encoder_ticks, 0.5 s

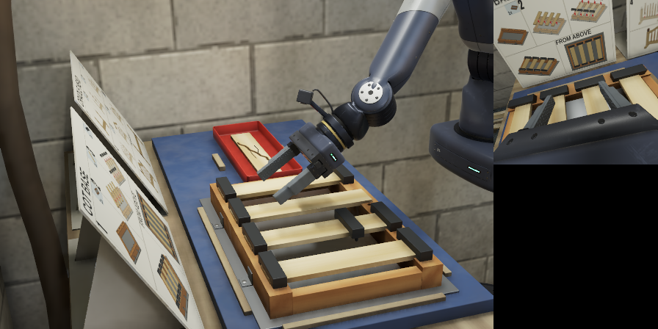R joints -22 47 89 73 -25 125, 666 147 138, 82 -10 -57, -12 -99 1, 88. Torso joints 471. Base. Camera 1081 1092 617, -33 -86 -39, -93 38 -4
1800,2579,3063,2881,1768,3474,88,471,0,0,2048

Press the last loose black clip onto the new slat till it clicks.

1650,2530,3171,2949,1666,3529,88,471,0,0,2048
